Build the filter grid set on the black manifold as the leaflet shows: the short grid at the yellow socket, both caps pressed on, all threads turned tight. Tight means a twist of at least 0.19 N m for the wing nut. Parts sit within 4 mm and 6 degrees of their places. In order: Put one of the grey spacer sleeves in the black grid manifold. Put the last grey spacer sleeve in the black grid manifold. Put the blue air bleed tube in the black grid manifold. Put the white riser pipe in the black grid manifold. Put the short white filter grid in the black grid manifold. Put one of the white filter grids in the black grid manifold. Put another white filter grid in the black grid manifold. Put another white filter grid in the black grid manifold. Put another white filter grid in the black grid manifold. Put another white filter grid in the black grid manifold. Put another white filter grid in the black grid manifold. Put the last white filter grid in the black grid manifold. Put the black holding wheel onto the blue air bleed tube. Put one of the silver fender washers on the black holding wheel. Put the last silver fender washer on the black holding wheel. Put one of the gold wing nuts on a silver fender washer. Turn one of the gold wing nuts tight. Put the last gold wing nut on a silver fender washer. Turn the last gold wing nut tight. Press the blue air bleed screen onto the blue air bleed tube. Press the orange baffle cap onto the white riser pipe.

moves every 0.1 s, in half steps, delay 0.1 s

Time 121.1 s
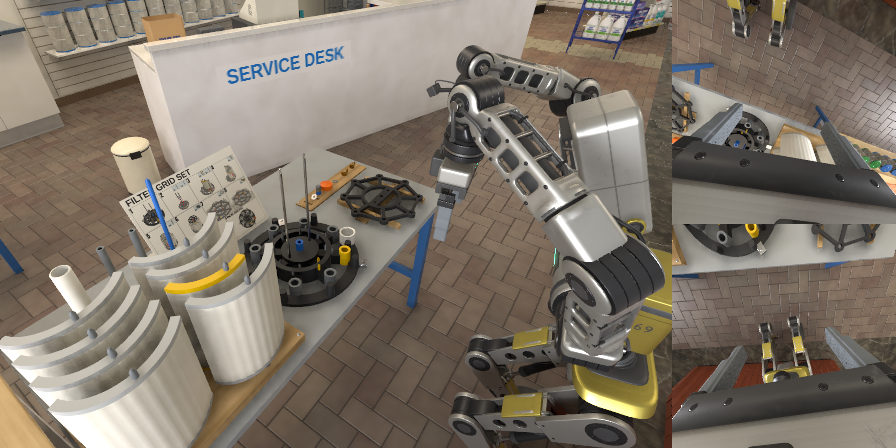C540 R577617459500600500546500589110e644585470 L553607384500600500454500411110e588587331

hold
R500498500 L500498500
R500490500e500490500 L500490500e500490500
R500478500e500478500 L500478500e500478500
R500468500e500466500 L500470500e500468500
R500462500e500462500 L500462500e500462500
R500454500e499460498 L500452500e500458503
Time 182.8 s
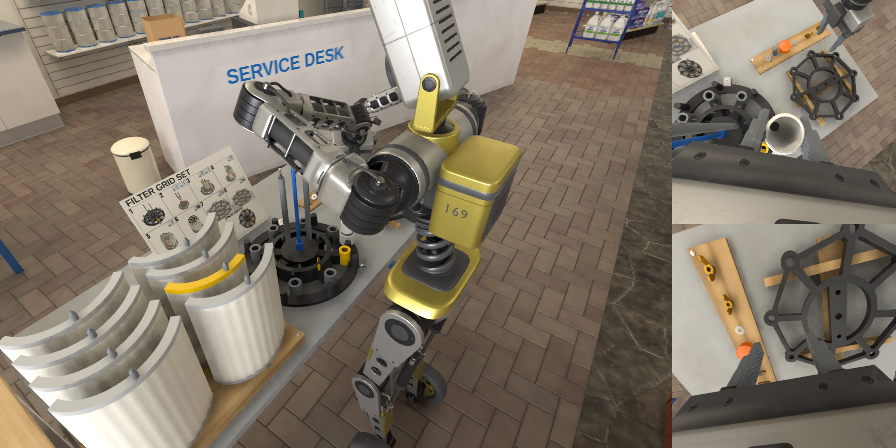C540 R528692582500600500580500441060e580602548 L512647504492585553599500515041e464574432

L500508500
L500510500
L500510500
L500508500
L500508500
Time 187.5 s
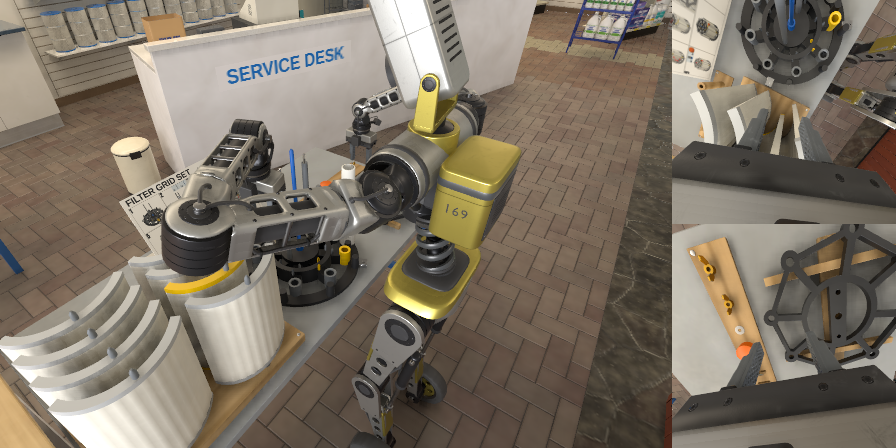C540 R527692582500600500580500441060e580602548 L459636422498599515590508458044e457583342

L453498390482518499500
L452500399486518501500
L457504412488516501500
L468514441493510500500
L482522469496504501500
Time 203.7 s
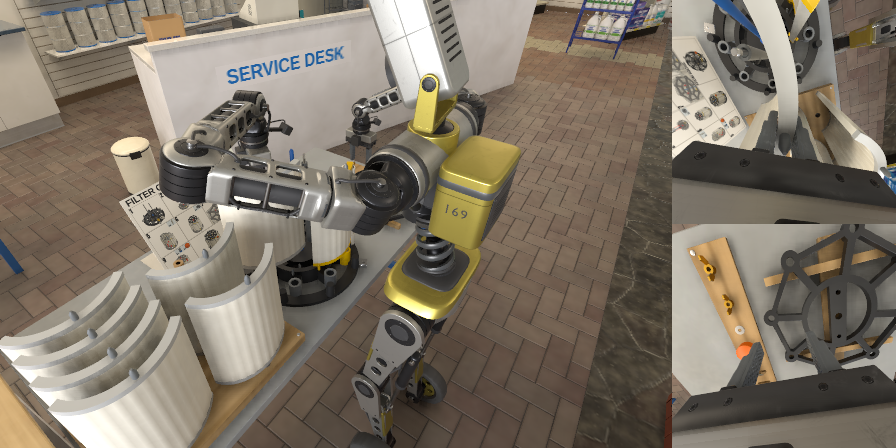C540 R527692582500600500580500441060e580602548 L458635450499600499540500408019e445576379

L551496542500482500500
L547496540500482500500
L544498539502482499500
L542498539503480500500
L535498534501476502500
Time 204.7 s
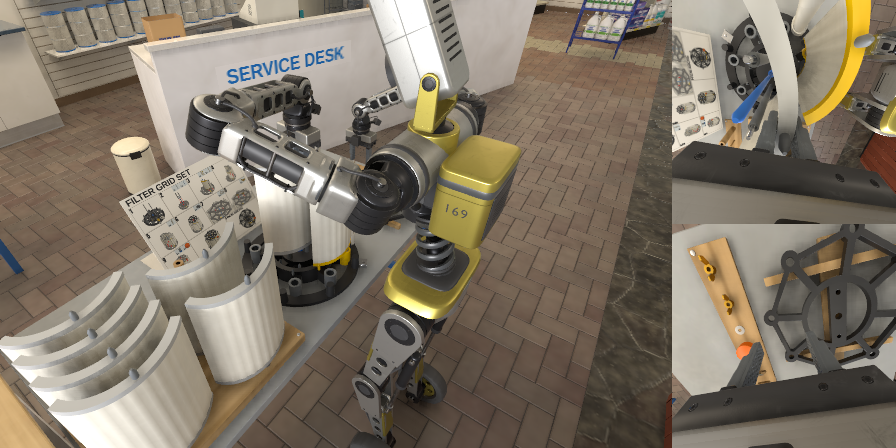C540 R527692582500600500580500441060e580602548 L480634469500600500573500432019e450570405

L519498526500470500500
L518498527501470502500
L515498526501472502500
L516498528500472500500
L518498531500474500500
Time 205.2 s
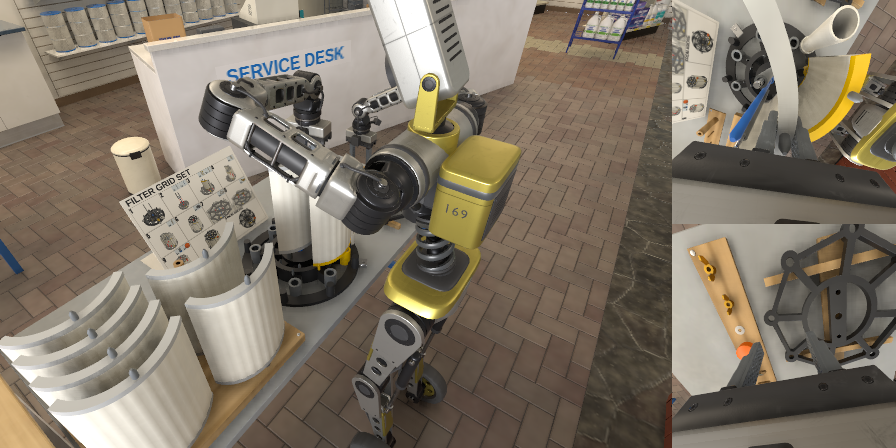C540 R527692582500600500580500441060e580602548 L486634477500600500591500458019e455567413

L521498534500474500500
L524498539503476500500
L527500542503478500500
L529500546500478500500
L530500547500478500500
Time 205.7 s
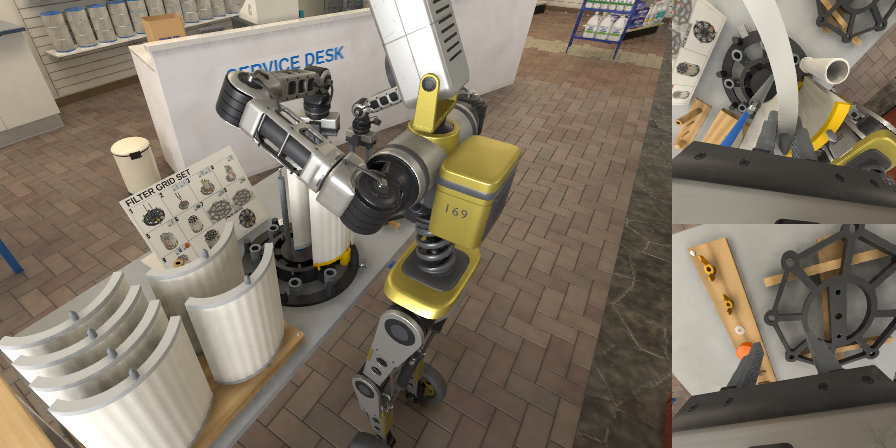C540 R527692582500600500580500441060e580602548 L492634487500600501598500482019e461566423

L531500554501472502500
L530502557501464502500
L522506546500460500500
L510508533500460500500
L502510519501464502500
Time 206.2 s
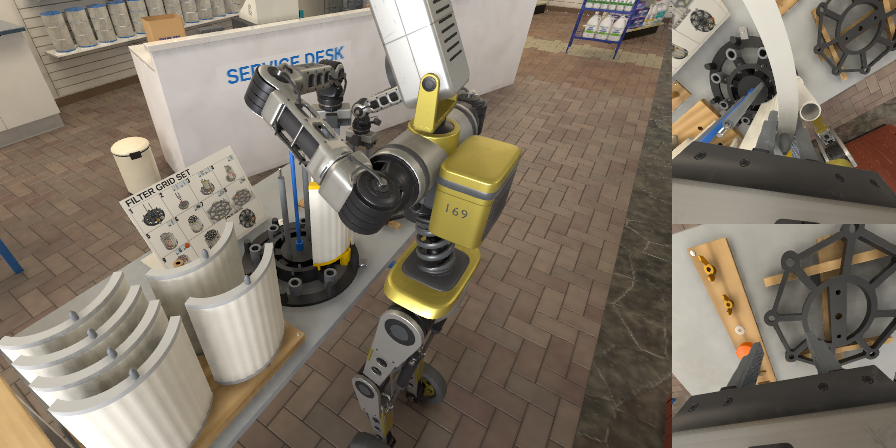C540 R528692582500600500580500441060e580602548 L500635500500600500600500509019e471568436

L499512508501472502500
L500520503500484500500
L500524500500494500500
L500516500
hold
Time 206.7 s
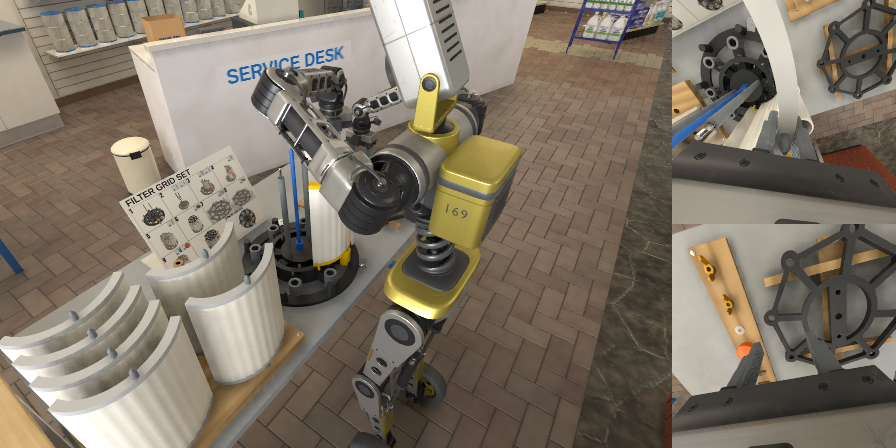C540 R527692582500600500580500441060e580602548 L500640504500600500594500534019e473570439

hold
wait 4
L499500498
L499504498
L500508500
L500508500e505498504
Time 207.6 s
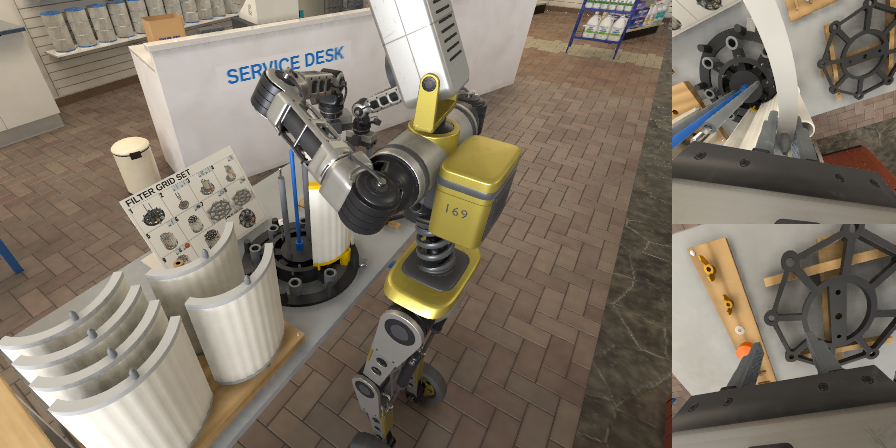C540 R527692582500600500580500441060e580602548 L500642504500600500594500534019e473571439

L500508500
L500508500
L502508499
L502508499
L500508500
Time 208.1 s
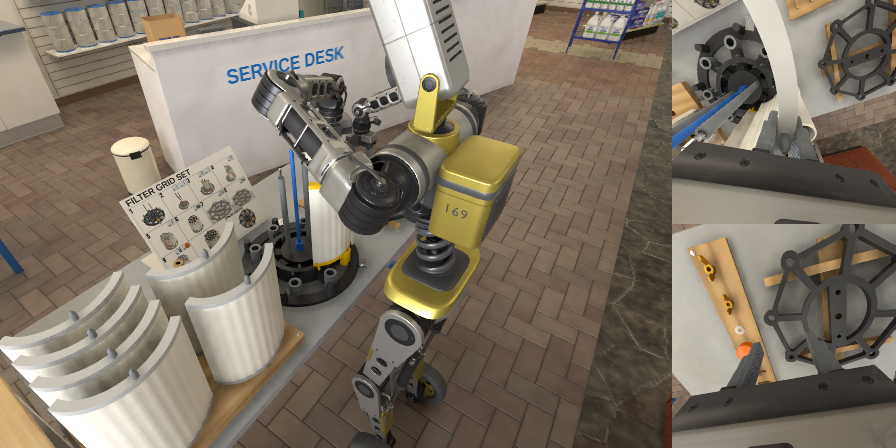C540 R527692582500600500580500441060e580602548 L500645504500600500594500534019e473572439

L500508500
L500508500
L500510500
L500510500
L500508500
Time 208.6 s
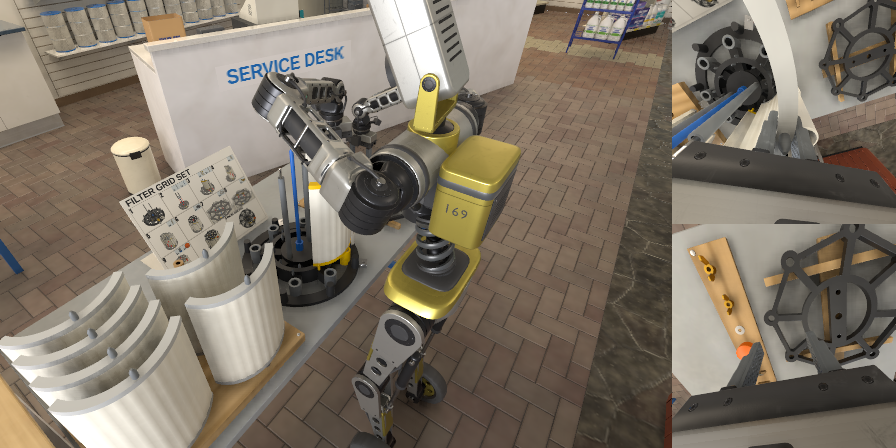C540 R527692582500600500580500441060e580602548 L500648504500600500594500534019e473573440

L500504500
hold
hold
L500498500
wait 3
L500500500500500500512
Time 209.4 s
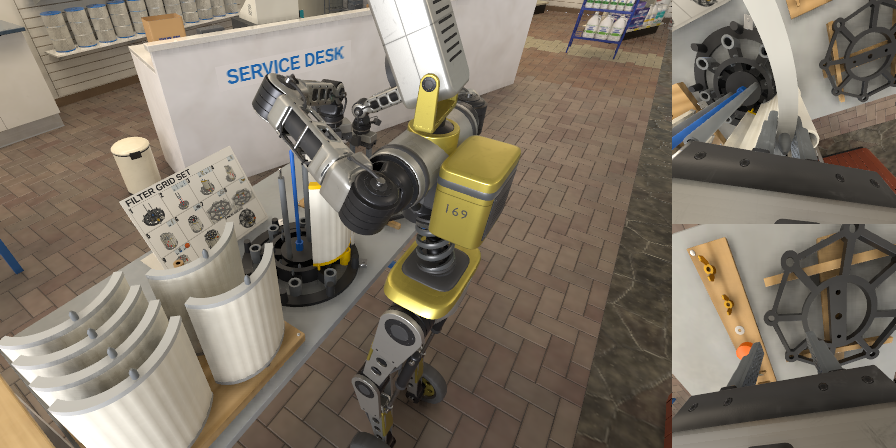C540 R527692582500600500580500441060e580602548 L500649504500600500594500534019e473574440

hold
hold
hold
L500492500
L500470500
L500450497
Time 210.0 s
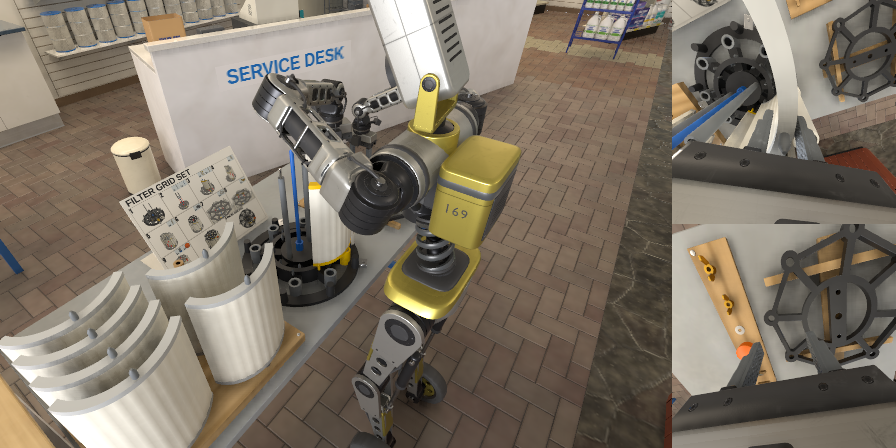C540 R527692582500600500580500441060e580602548 L500648504500600500594500534031e473573440

L502436493
L504440479500504500500
L506462458500512500500
L505482444500516500500
L498492447499514498500
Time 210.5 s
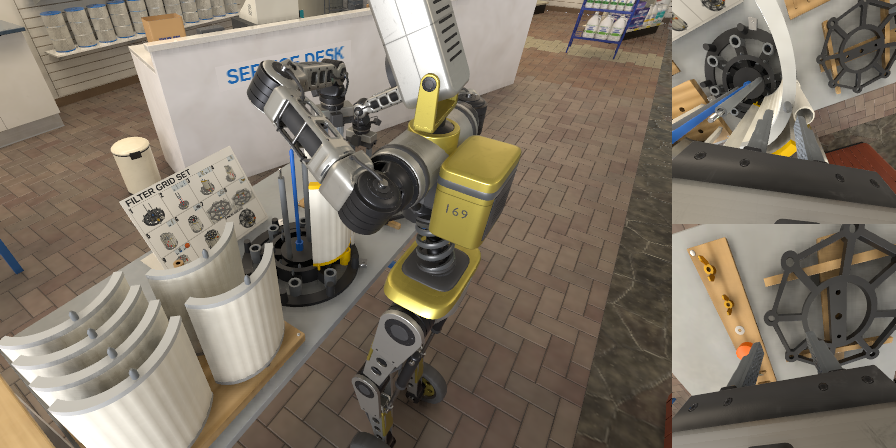C540 R528692582500600500580500441060e580602548 L501634499500600501595500530031e471565434

L485496446499514498500
L466496431498520501500
L451494414498524501500
L440496407499524498500
L433498408499524498503e452502399
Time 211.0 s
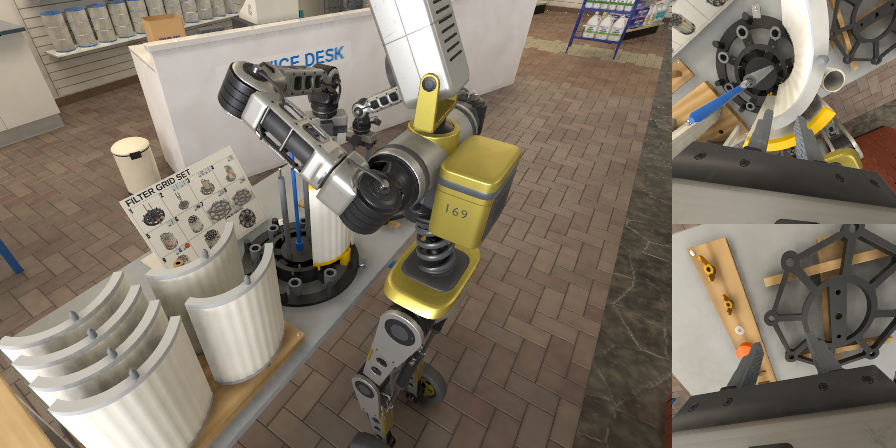C540 R528692582500600500580500441060e580602548 L494632481500600501599500513031e460562418

L429500408498526501500e461506394
L429500408498526501500e467516392
L429502408497524500500e473522390
L427502410498524501500
L427504410498524501500
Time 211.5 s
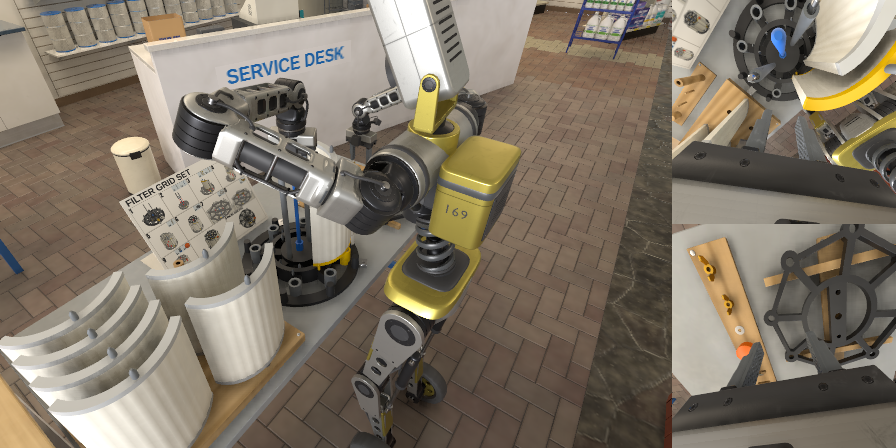C540 R528692582500600500580500441060e581602548 L475632455500600500599500489034e450565388

L427506410498524501503
L427506410499526498500
L427504410499526498500e519540398
L427506410498524501500e526538408
L427506410498524501500e530540417
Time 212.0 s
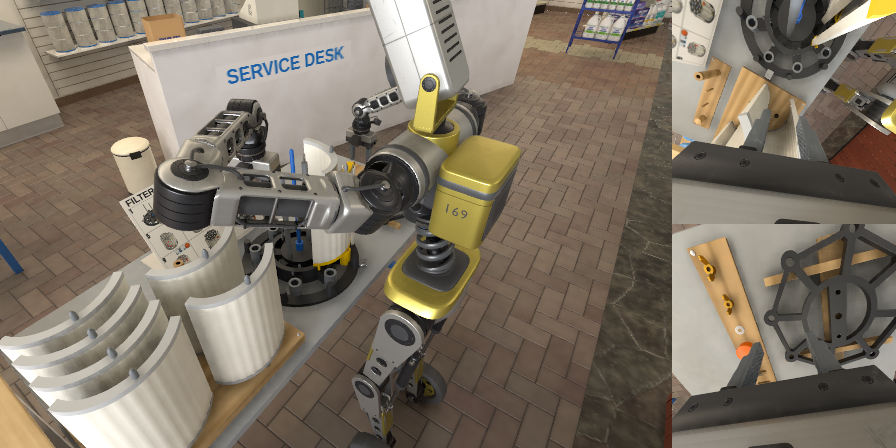C540 R527692582500600500580500441060e580602548 L455633430501600501594500465037e450577358

L424506409498524501500
L427506412498524501500
L435508416497522500500
L446512431498518501500
L465520456498510501500
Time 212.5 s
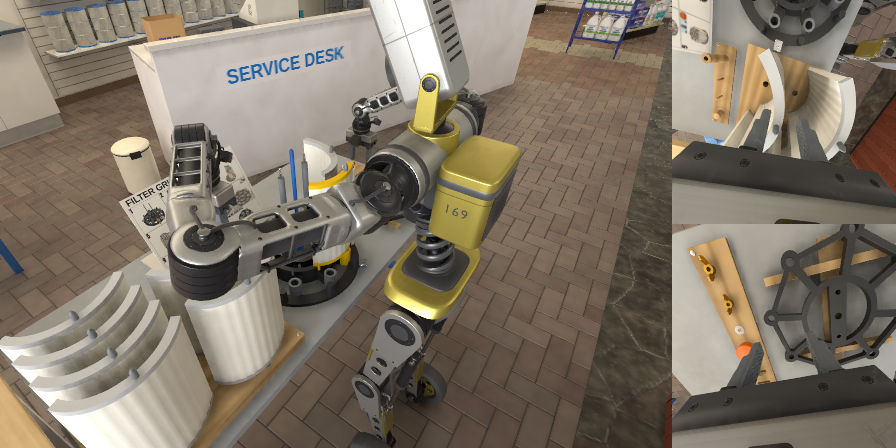C540 R528692582500600500580500441060e580602548 L436635406501600501583500445037e459588338

L482522479498504501500
L492512493
hold
L500500500
hold
hold
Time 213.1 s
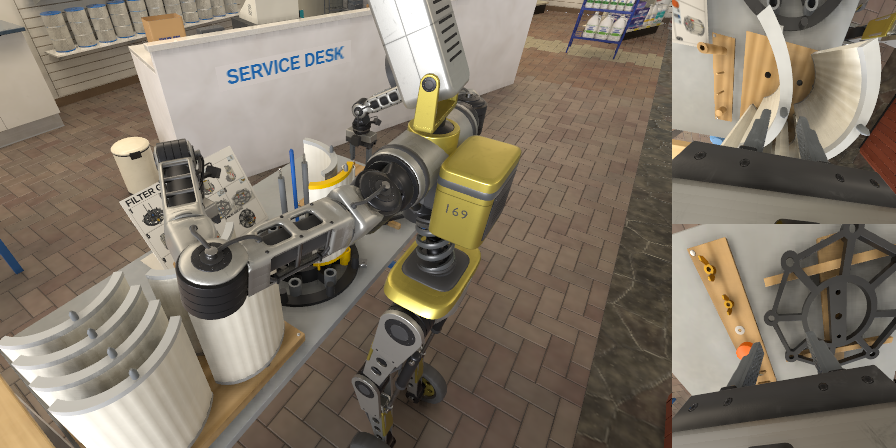C540 R527692582500600500580500441060e580602548 L431639400500600500581500441037e462592335

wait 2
L500520500
L500540500500500500497
L500554500
L500556500
L500550500
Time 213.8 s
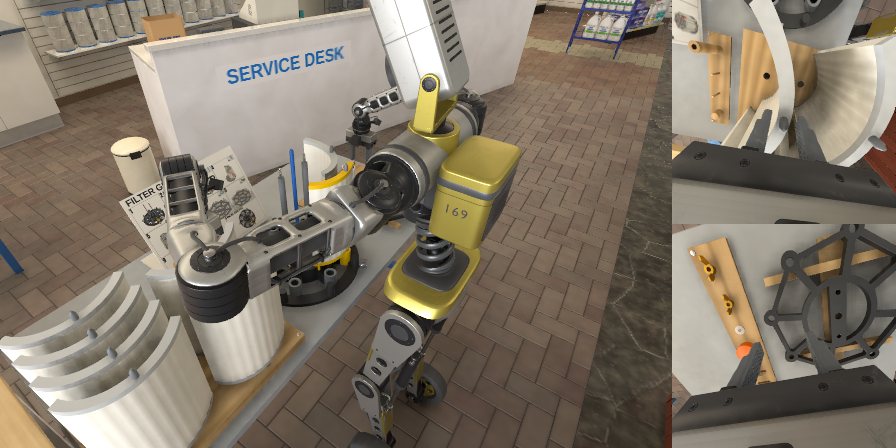C540 R527692582500600500580500441060e580602548 L431648400500600500581500441034e462593334

L500538500
L500520500
L500506500
hold
L500500500500500500466
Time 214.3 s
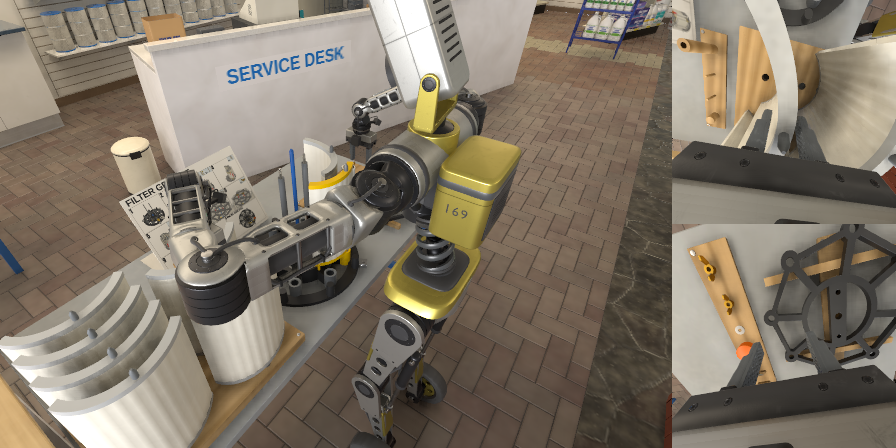C540 R527692582500600500580500441060e580602548 L431655400500600500581500441034e461594334

hold
hold
hold
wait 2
L500474500
L500450503
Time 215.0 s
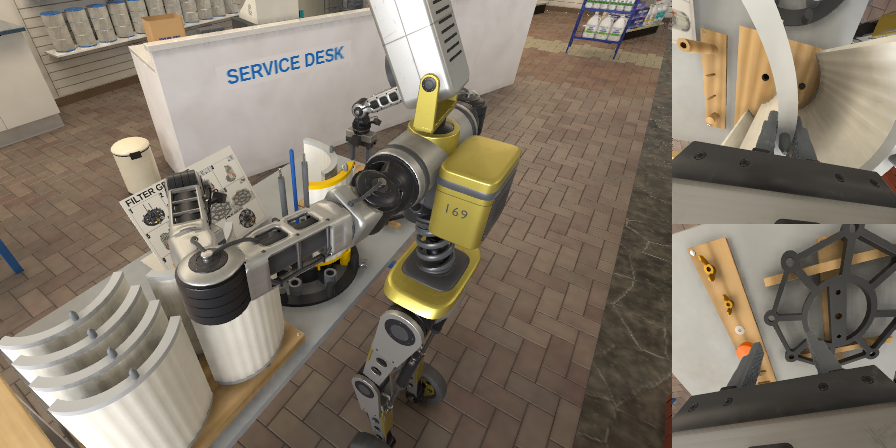C540 R527692582500600500580500441060e580602548 L431655400500600500580500441018e461594334

L501442512500494500500
L499448526500484500500e488474517
L497464550501466502500
L497478570500452503500
L498486581500444500500
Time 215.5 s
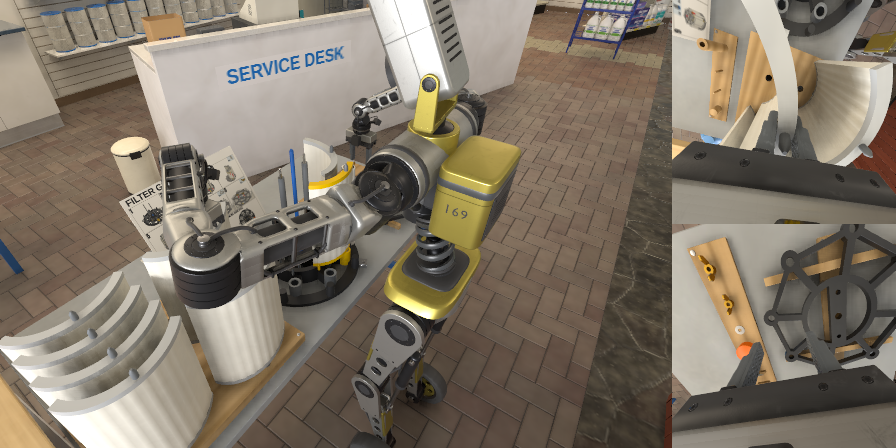C540 R527692582500600500580500441060e580602548 L431642406500600500588500453019e458589339

L498484587500440500500
L497484590501438502500
L499486588501440502500e474466579
L498488584501442502500e480468577
L498488577500446503500
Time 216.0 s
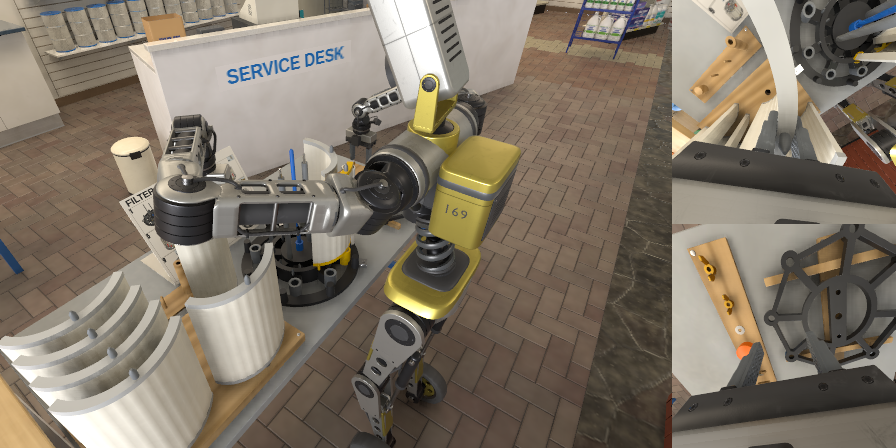C540 R527692582500600500580500441060e580602548 L430639430501600499600499508019e448580360

L498492571501452502500
L500494567501456502500
L499494566501456502500
L499496566500456500500
L500498567500456500500
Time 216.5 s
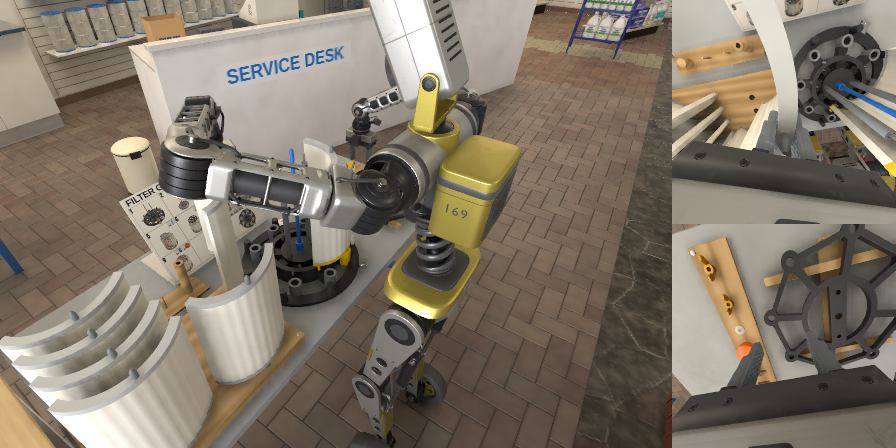C540 R527692582500600500580500441060e580602548 L430637450500600500585500553019e446575380

L500498567500456503500
L502498566500456503500
L502498566501456502500
L502498566501456502500
L503498568500456500500
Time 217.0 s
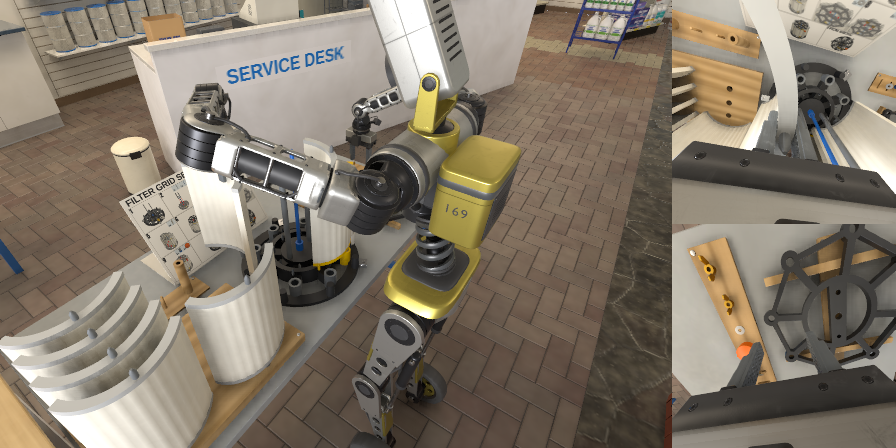C540 R527692582500600500580500441060e580602548 L430637468501600500555500584019e447575399

L505498566498456501500e525500574
L509498566500456503500
L512496563501458502500
L519498558500460500500
L528498557500458500500
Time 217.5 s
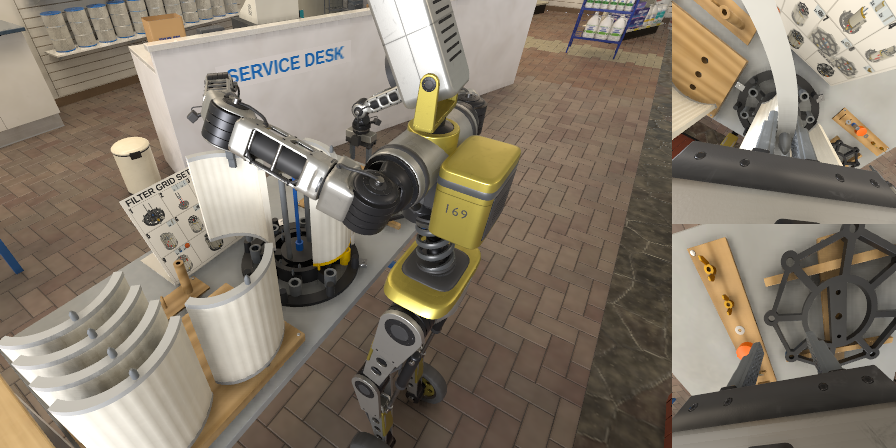C540 R527692582500600500580500441060e580602548 L432637487501600500515500599019e453576418

L534500555500460503500
L535498546500468503500
L537498540500474500500
L546498538500480500500
L554498539500486500500
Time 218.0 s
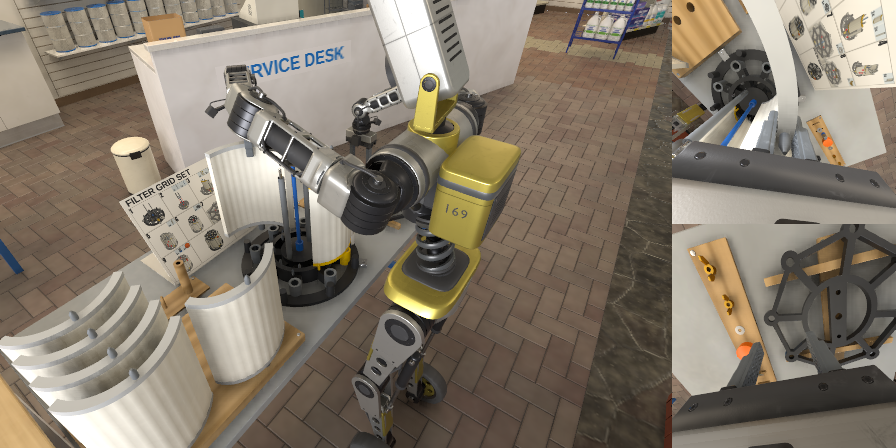C540 R527692582500600500580500441060e580602548 L441637501500600500481500598019e462579432

L555498534500498500500
L551498524500512500500
L550496520500524500500
L550496520500532500500
L550498517500538500500
